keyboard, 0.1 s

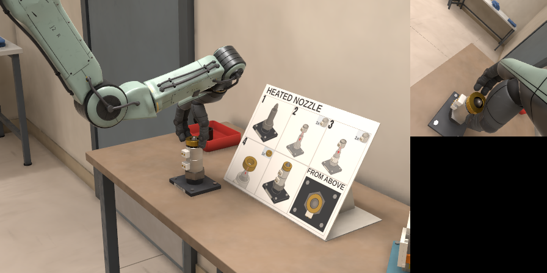R -36 568 1542, 0 100 0, -62 0 79, 54, tips 19 19 149, 31 92 150, 8 93 150, -13 49 79. Camera 1561, 0 34 94, 100 1 0

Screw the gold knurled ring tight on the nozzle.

> r1 q3
